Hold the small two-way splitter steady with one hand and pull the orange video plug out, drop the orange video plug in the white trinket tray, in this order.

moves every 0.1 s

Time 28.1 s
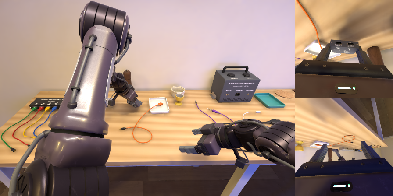C534 R537613346442566548437500423094e589543237 L480624424530584544422495563069e477515336

L485503521505484495500
L488509517505484494500
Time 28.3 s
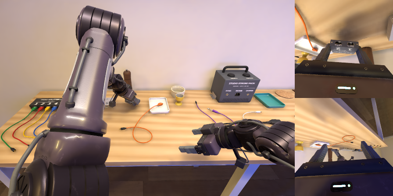C534 R537613346442566548437500423094e589543237 L477625429528582551415496552069e475517338

L492518510505486494500
L496523503505488494500
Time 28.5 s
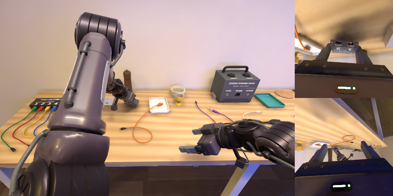C534 R537613346442566548437500423094e589543237 L476630431526578556410499543069e473520340

L499518499503493496500
L500508498501498499514
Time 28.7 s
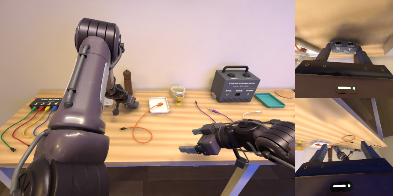C534 R537613346442566548437500423094e589543237 L476634431525577559408500539069e471522341

L500501498
hold
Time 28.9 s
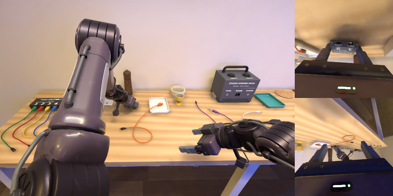C534 R537612346442566548437500423094e589543237 L476634431525577559408500539069e471523342

hold
L500499499
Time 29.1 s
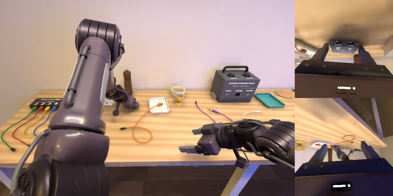C534 R537612346442566548437500423094e589543237 L476634431525577559408500539083e471523342

hold
hold
hold
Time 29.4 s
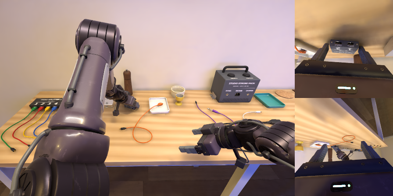C534 R537613346442566548437500423094e589543237 L476634431525577559408500539083e471523342

L500492498
L500484498
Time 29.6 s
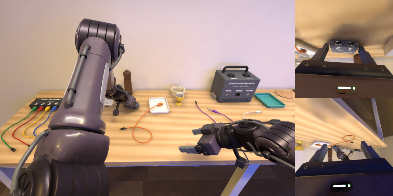C534 R537613346442566548437500423094e589543237 L476633431525577559408500539083e471522341

L499473497
L497465493
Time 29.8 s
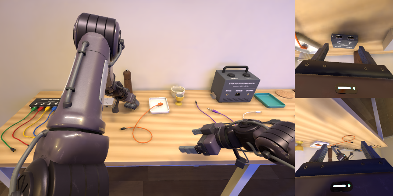C534 R537613346442566548437500423094e589543237 L476628430525577559408500539083e472518339

L495461487
L492462481
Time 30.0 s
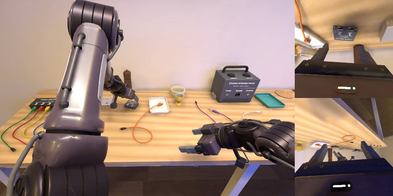C534 R537613346442566548437500423094e589543237 L475619428525577559408500539083e472512335

L493470482
L495481487
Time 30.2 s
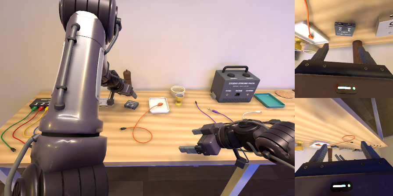C534 R537612346442566548437500423094e589543238 L473612424525577559408500539083e473507330

L497492493
L499497498
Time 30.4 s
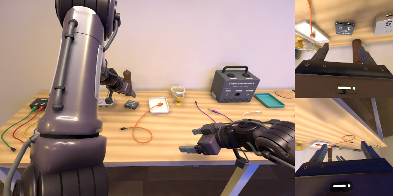C534 R537612346442566548437500423094e589543238 L473610423525577559408500539083e473505329

hold
hold
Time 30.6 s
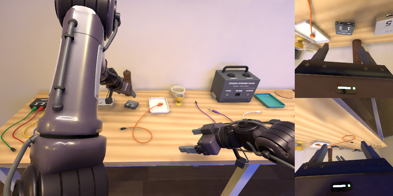C534 R537613346442566548437500423094e589543238 L472610423525577559408500539083e473505329

hold
hold
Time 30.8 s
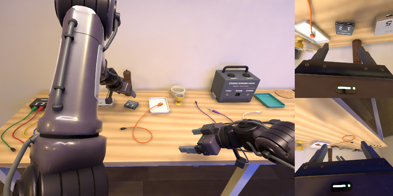C534 R537613346442566548437500423094e589543238 L472610423525577559408500539083e473505329

hold
hold
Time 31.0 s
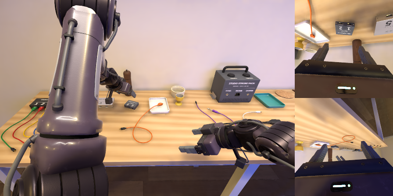C534 R537613346442566548437500423094e589543238 L472610423525577559408500539083e473505329

hold
hold
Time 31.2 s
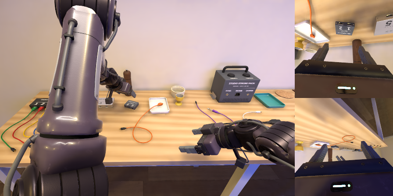C534 R537613346442566548437500423094e589543238 L472610423525577559408500539083e473505329

hold
hold
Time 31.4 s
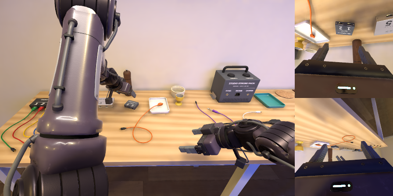C534 R537613346442566548437500423094e589543238 L472610423525577559408500539083e473505329

hold
hold
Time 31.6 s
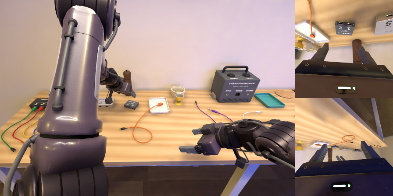C534 R537613346442566548437500423094e589543238 L472610423525577559408500539083e473505329

done
